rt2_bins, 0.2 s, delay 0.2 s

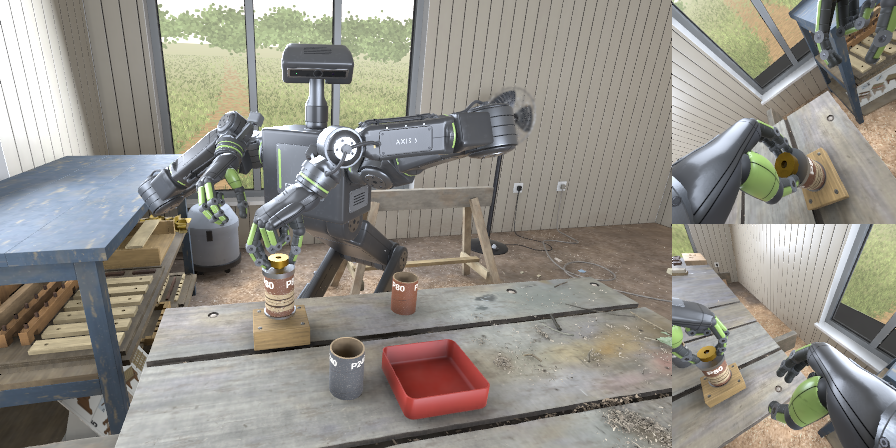R 402 56 191, 7 51 -86, 99 -13 0, 34, tips 15 22 124, 24 72 125, 6 71 125, -10 40 66, -22 39 60. L 460 228 157, -1 0 -100, -77 64 1, 29, tips 16 -25 124, 24 -68 125, 6 -69 125, -10 -43 55, -22 -42 51. Base. Camera 943 647 441, -80 -50 -33, -53 84 2

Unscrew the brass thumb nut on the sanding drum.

0 128 128 128 128 128 128 163 128 128 128 128 128 128 128 128 128 128 128 128 128 128 128 129 128 128 129 127 195 219 128 128 128 128 128 128 128 128 128 128 128 128 128 128 128 128 128 128
